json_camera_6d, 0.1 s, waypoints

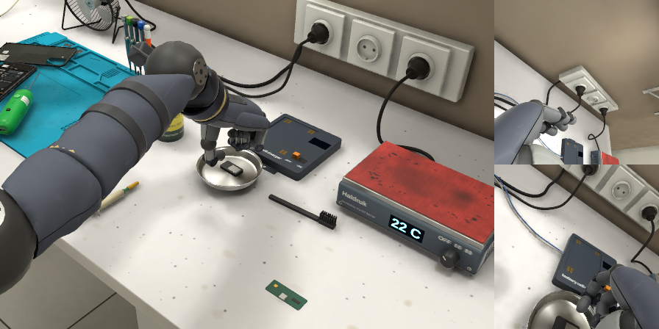R -25 -11 890, -4 77 64, 73 -42 54, 11, tips 18 29 106, 18 66 108, 6 43 67, -10 42 58, -22 41 53. L -212 -320 956, 73 41 -55, -62 6 -78, 96, tips 15 12 123, 21 -106 124, 4 -106 125, -13 -107 122, -28 -104 102. Camera 568, 2 -80 -61
{"right": {"position": [-0.025, -0.011, 0.890], "rotation": [-0.687, -0.486, 0.540, 0.726, -0.422, 0.544], "gripper": 0.011, "thumb": [0.018, 0.029, 0.106], "index": [0.018, 0.066, 0.108], "middle": [0.006, 0.043, 0.067], "ring": [-0.010, 0.042, 0.058], "little": [-0.022, 0.041, 0.053]}, "left": {"position": [-0.212, -0.320, 0.956], "rotation": [0.288, -0.909, -0.302, -0.624, 0.061, -0.779], "gripper": 0.096, "thumb": [0.015, 0.012, 0.123], "index": [0.021, -0.106, 0.124], "middle": [0.004, -0.106, 0.125], "ring": [-0.013, -0.107, 0.122], "little": [-0.028, -0.104, 0.102]}}

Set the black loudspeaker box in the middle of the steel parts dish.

{"right": {"position": [-0.054, -0.051, 0.829], "rotation": [-0.687, -0.446, 0.574, 0.704, -0.606, 0.371], "gripper": 0.010, "thumb": [0.018, 0.028, 0.107], "index": [0.018, 0.065, 0.108], "middle": [0.006, 0.043, 0.073], "ring": [-0.010, 0.039, 0.064], "little": [-0.021, 0.038, 0.058]}, "left": {"position": [-0.212, -0.319, 0.955], "rotation": [0.288, -0.908, -0.303, -0.623, 0.062, -0.779], "gripper": 0.096, "thumb": [0.015, 0.012, 0.123], "index": [0.021, -0.106, 0.124], "middle": [0.004, -0.106, 0.125], "ring": [-0.013, -0.107, 0.122], "little": [-0.028, -0.104, 0.102]}}
